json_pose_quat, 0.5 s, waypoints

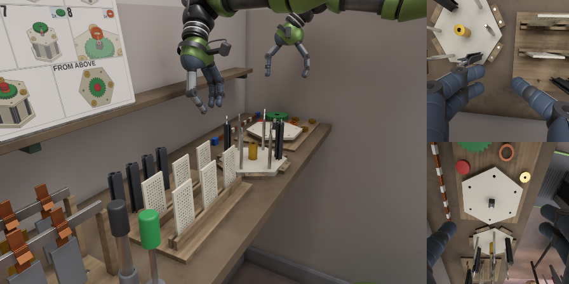R 514 -157 202, -6 21 -98, -96 -28 0, 100, tips 0 -59 145, 12 58 147, -12 57 146. L 546 224 178, -19 -9 -98, -5 100 -9, 31, tips 0 24 145, 12 -24 146, -12 -24 147. Base. Camera 134 777 351, 55 -75 -36, -81 -58 -3
{"right": {"position": [0.514, -0.157, 0.202], "rotation": [0.064, -0.794, 0.598, 0.087], "gripper": 0.100, "thumb": [0.000, -0.059, 0.145], "index": [0.012, 0.058, 0.147], "middle": [-0.012, 0.057, 0.146]}, "left": {"position": [0.546, 0.224, 0.178], "rotation": [0.098, 0.020, -0.994, 0.045], "gripper": 0.031, "thumb": [0.000, 0.024, 0.145], "index": [0.012, -0.024, 0.146], "middle": [-0.012, -0.024, 0.147]}, "base": [0.000, 0.000, 0.000]}

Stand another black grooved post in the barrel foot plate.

{"right": {"thumb": [0.000, -0.058, 0.145], "index": [0.012, 0.058, 0.146], "middle": [-0.012, 0.058, 0.146]}, "left": {"position": [0.554, 0.300, 0.175], "rotation": [-0.027, 0.518, -0.850, 0.097]}}
